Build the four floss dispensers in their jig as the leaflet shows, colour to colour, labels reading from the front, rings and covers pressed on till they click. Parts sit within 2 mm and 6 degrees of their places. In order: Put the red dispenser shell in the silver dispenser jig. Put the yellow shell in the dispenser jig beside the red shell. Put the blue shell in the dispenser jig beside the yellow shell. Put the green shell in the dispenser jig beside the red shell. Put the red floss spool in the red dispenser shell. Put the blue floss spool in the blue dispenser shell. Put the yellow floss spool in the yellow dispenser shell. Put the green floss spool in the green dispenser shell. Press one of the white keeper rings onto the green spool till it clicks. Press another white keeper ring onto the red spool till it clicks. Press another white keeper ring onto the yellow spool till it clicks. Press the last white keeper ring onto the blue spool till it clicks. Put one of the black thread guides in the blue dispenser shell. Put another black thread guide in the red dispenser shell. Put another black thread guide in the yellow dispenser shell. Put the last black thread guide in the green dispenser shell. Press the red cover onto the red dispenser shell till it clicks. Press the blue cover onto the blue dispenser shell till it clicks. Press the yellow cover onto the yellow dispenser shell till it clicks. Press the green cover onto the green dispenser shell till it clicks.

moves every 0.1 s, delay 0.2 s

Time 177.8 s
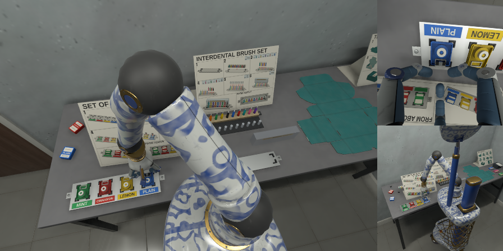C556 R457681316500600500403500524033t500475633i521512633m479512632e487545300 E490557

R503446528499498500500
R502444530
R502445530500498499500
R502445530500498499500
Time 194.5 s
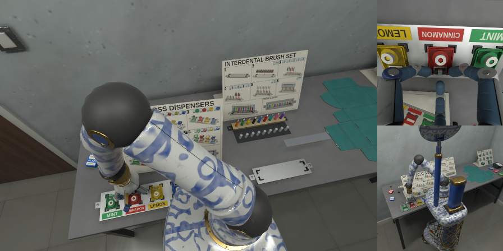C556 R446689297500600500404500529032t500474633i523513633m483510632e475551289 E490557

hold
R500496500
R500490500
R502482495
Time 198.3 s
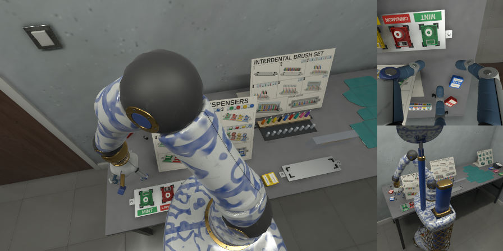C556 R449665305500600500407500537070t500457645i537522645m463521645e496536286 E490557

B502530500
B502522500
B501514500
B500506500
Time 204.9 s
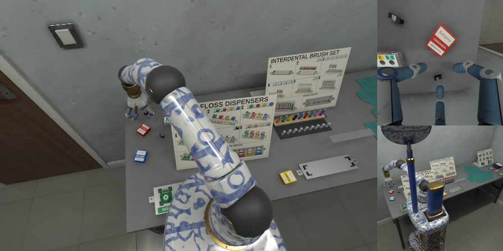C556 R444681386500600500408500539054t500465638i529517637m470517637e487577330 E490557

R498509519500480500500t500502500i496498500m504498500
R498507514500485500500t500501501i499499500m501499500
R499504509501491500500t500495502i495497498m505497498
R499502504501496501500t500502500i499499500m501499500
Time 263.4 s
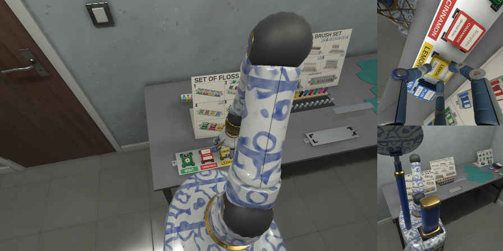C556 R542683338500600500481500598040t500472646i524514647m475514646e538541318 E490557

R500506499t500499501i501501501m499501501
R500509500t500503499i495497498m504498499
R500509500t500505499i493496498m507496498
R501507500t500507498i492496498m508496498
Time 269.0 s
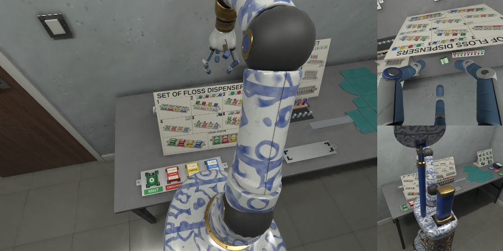C556 R529613391500600500412500548067t500458647i536521647m464521647e533536311 E490557

R495535522501485500500
R494541525501483500500
R493544526500482500500
R493545525501481500500
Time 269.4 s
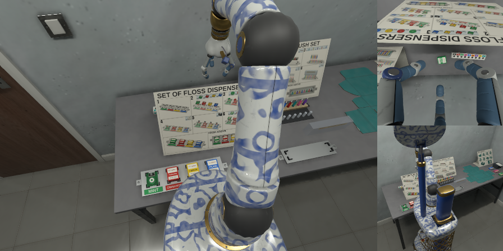C556 R527625399500600500405500530067t500458647i536521647m464521647e533542319 E490557

R493547524501482500500
R494549521501483500500
R495551518501483500500
R495551515501483500500
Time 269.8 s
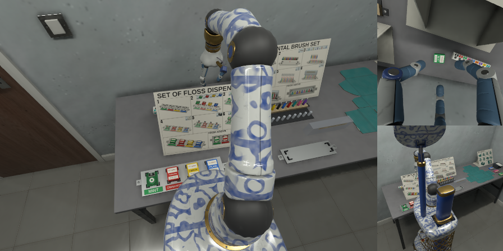C556 R524645409500600499400500504067t500458647i536521647m464521647e533554332 E490557

R495553512501484500500
R496553510501485500500
R497545507501487500500
R497535505501490500500
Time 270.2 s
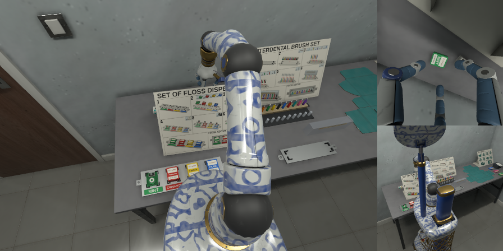C556 R522668415500600499402500480067t500458647i536521647m464521647e533570341 E490557

R498523504501494500500
R499513502501496500500
R500506501
hold
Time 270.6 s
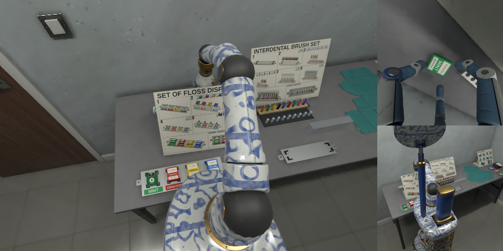C556 R521681417500600499406500467067t500458647i536521647m464521647e533581346 E490557

hold
hold
R500509501
R500518502501500500500
R500520502
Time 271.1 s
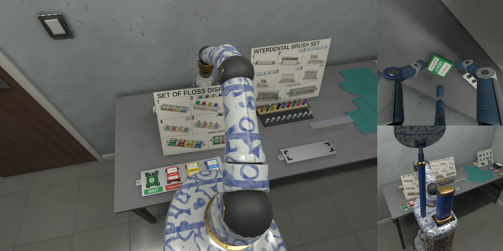C556 R521682417500600500406500466067t500458647i536521647m464521647e533581346 E490557

R500515500
R500510500
R500507500
hold
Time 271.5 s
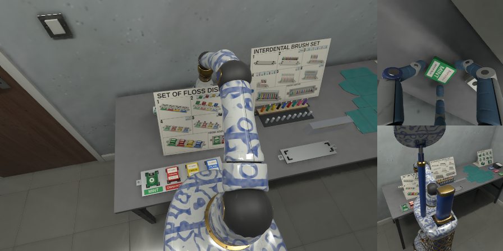C556 R521689418500600500406500466067t500458647i536521647m464521647e532586348 E490557

hold
hold
Rt500506500i496498500m505498500
hold
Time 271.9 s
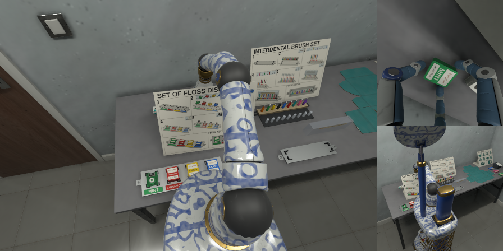C556 R521691418500600500406500466067t500458647i536521647m464521647e532588348 E490557

Rt500506500i496498500m504497500
Rt500506500i496498500m504497500
Rt500506500i496498500m504497500
Rt500506500i496498500m505497500
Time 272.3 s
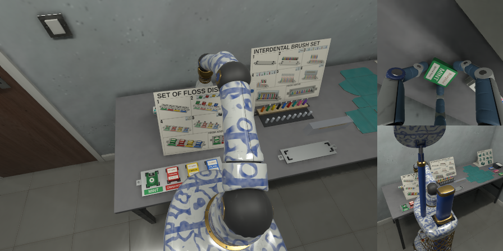C556 R521691418500600500406500466057t500465647i532519647m468518647e532587348 E490557

Rt500502499i497498499m503498499
Rt500505498i493496498m507496498
Rt500509497i489493496m512494496
Rt500509497i488493496m512494496
R500496500
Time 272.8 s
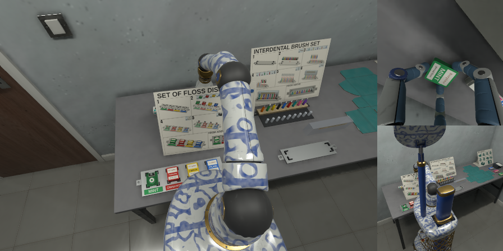C556 R521691418500600500406500466052t500468647i531518647m470517647e532587348 E490557

R500488500i489494497
R497478499500501500500
R491469497499503500500
R477469495499507500500
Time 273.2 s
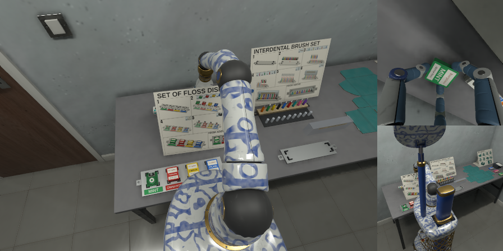C556 R520688418500600501406500466050t500469646i530517646m471517646e532586348 E490557

R459477491500513500500
R446487489500517500500
R440492488500519501500
R439496488500519501500
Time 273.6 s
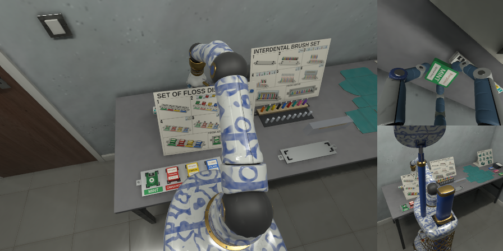C556 R508677415500600500402500480050t500469646i530517646m471517646e527578345 E490557

R439497488499518500500
R440498485499518500500
R442499480500518501500
R444498475501518501500
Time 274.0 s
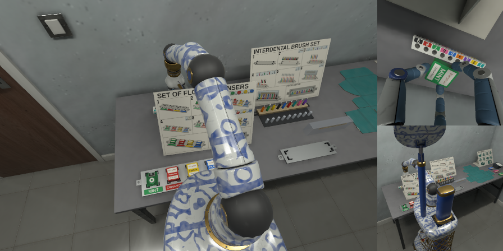C556 R482675410501600500400501507050t500469646i530517646m471517646e512577342 E490557

R447499470500518501500
R450500464500517501500i488495497
R455500459500516500500
R464499450500515500500
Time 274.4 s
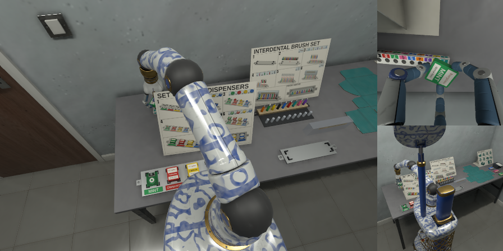C556 R458675399500600500406500534050t500469646i530517646m471517646e498577337 E490557

R476499442499513501500
R489498437499511501500
R500498435499508500500
R507499434499507500500
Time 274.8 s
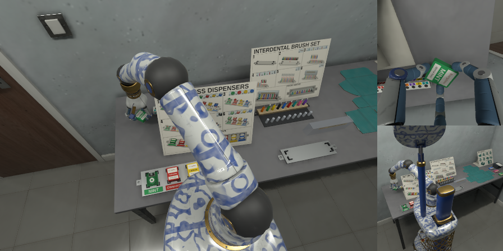C556 R445675376499600500415499553050t500469646i530518646m471517646e489568326 E490557

R512500435499507500500
R514500435499508500500e499472464
R514500436499510499500e498476464
R515501439499515499500
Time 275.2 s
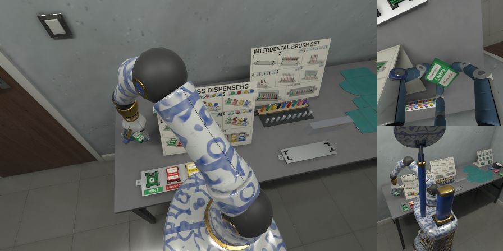C556 R448674348499600501422499562050t500469646i530518646m471517646e488552312 E490557

R517502444499520500500
R517504451499526500500
R517505458498531500500
R516507466498530500500
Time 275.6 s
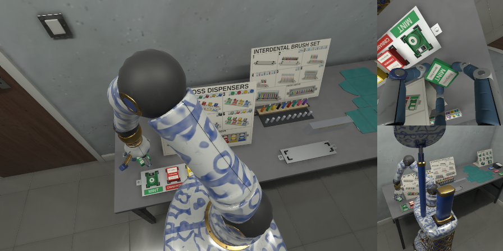C556 R455675323499600501440499580050t500469646i530518646m471517646e488543297 E490557

R513510476499525500500
R508512485499517499500
R504513493499508499500
R502510497
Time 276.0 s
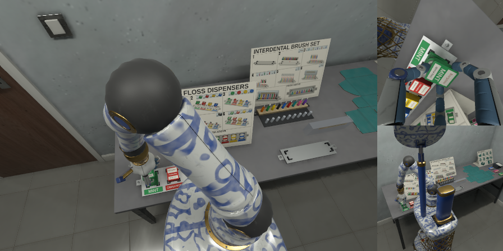C556 R461679310499600500476499597050t500469646i530518646m471517646e487541289 E490557

R501504499500501500500
R500501500
hold
hold
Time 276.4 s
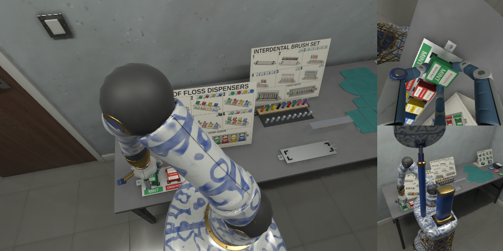C556 R462682308500600500481500598050t500469646i530518646m471517646e484543289 E490557

hold
R501503500497499495500m512495496
R501506500494499491500
R500507500495500493500
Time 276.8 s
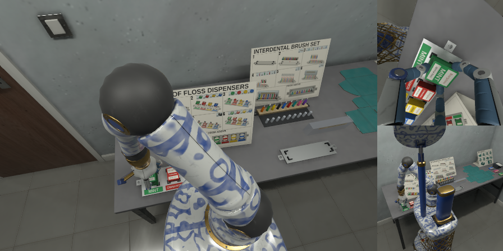C556 R462682309501600499481501598050t500469646i530518646m471517646e484543290 E490557

R501507499
R503505498
R503502498501500502500
R503502498504500506500
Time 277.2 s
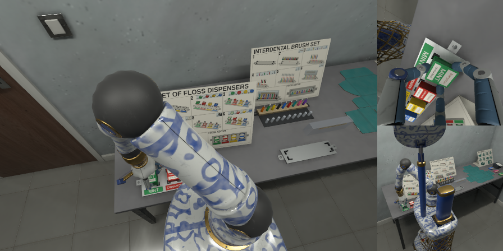C556 R463685308509599494481508598050t500470646i530518646m471517646e480547291 E490557

R503503498506500508500
R501502499504500506500
hold
R499500501
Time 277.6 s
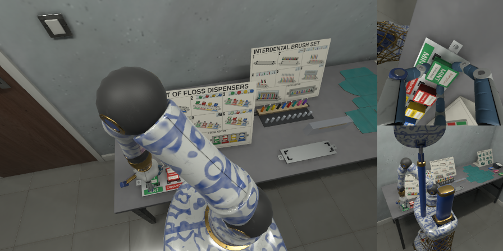C556 R464686307501600500481501598050t500470646i530518646m471517646e481546292 E490557

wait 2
Rt500505498i491496497m509496497
Rt500502499i497499499m503499499
Rt500499500i501500500m499500500
Rt500499500i501501500m499501500
Rt500498500i502501500m499501500
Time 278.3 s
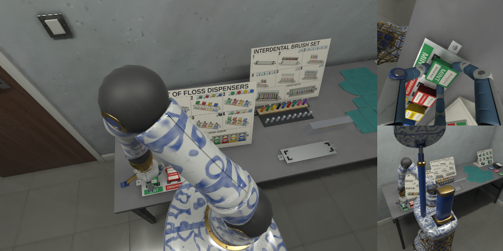C556 R463687308500600500481500598051t500469646i530518646m470518646e482546292 E490557

Rt500498500i502501500m499501500
Rt500496500i503502500m497502500
Rt500497500i502501500
Rt500496500i500499500m499501500
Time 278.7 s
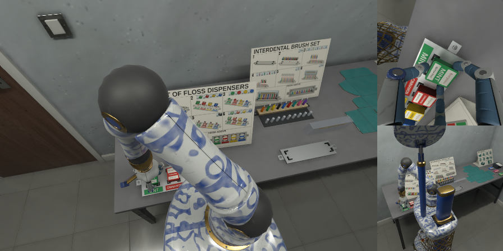C556 R463687308500600500481500598056t500467646i533519646m468519646e482546292 E490557

Ri499499500
R501498500
R501491500
R501484500
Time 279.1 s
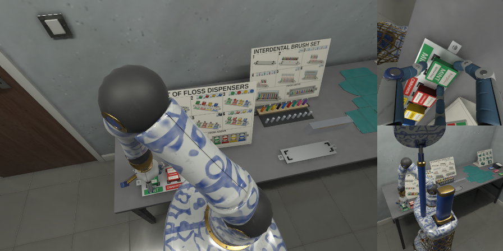C556 R463687308500600500481500598061t500462646i533519646m466520646e482546292 E490557

R500488500t500499500
hold
R500500500
hold
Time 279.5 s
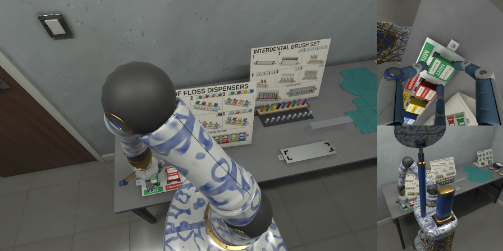C556 R463682308500600500481500598061t500462646i533519646m467520646e485543290 E490557

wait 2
R500501500t500505500i495497500m504497500
Rt500510500i491495500m509494500
R500501500t500511500i490494500m510494500
Rt500508500i494497500m507496500
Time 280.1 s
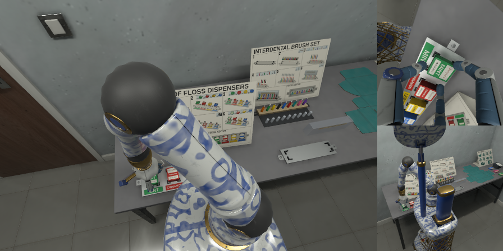C556 R464682308500600500481500598060t500462646i532519646m467519646e485543290 E490557

R500501500t500503500i495497499m504497499
Ri499499500m501499500
R500501500t500501500i499499500m501499500
R500503500t500504499i495497499m505497499
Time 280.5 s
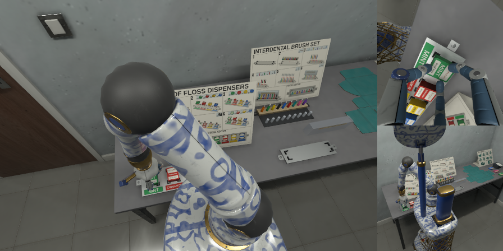C556 R463683308500600500481500598038t500473646i523513646m476514646e484543290 E490557

R500506500t500501500i500501500m500501500
R500509501t500503499i496498499m504498499
R500508500t500505499i493496498m507496498
R500506500t500508498i490495497m510495497
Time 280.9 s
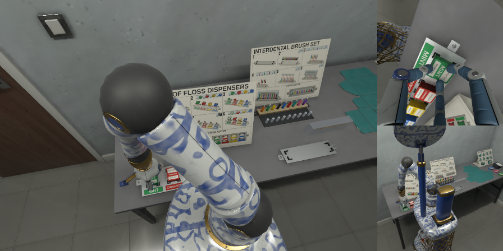C556 R463684308500600500481500598032t500475646i521511646m479512645e483544291 E490557

R500501500
R500495500500500500500t500506498
R500494501t500497502i508505504m493504504
hold
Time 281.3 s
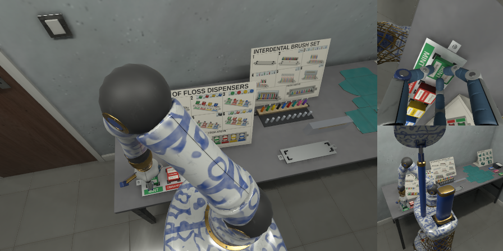C556 R464684307500600500481500598019t500478645i513507643m486508643e483544291 E490557

hold
Rt500499500
Rm499501500
R500498500t500497500i503502500m497502500
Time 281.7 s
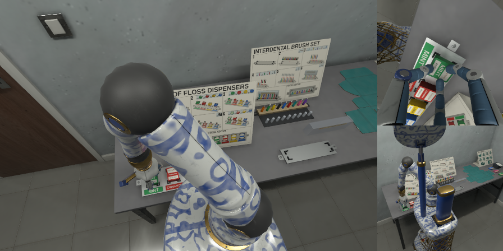C556 R464683308500600500481500598030t500476647i520511646m480511646e484543290 E490557

R501493501500498500500t500491500i508504500m493505500
R502488502500495500500t500486500i512507500m488507500
R504485504500489500500t500484500i515509500m485509500
R506483507500482499500t500483500i516509500m484509500
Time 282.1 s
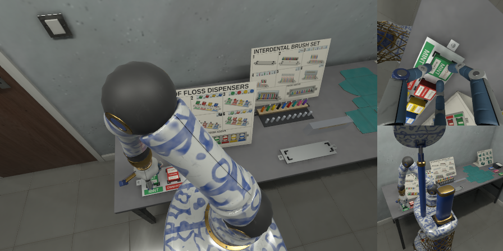C556 R464681308500600500479500598042t500470647i525514647m475514647e485542289 E490557

R508482510500476499500t500485500i514508500m485508500
R509481511500471500500
R510481512500470500500m495503500
R511482512500469499500
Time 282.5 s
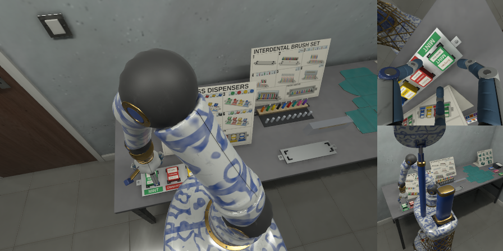C556 R466674311500600500451500587083t500450647i542524647m457524647e492538289 E490557

R510483512500469499500
R509485512500471500500
R508488510500476500500
R506491508500481499500
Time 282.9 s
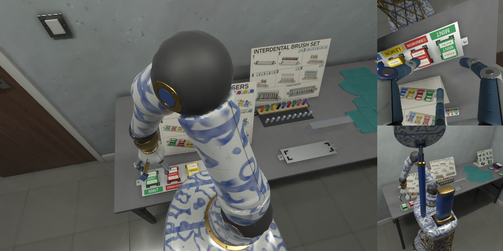C556 R471666316500600500417500556089t500448647i545526647m455526647e502533291 E490557

R504494505500487499500
R502496503500493500500
hold
R501500500
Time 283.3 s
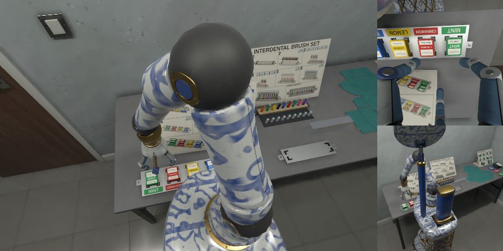C556 R473663319500600500406500534089t500448647i545526647m455526647e507531291 E490557

R500500500500500500500
R500500500
hold
hold
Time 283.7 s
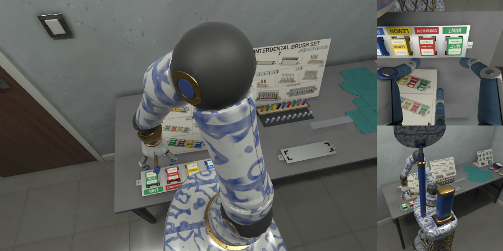C556 R473662319500600500405500532089t500448647i545526647m455526647e508531291 E490557

hold
hold
hold
hold
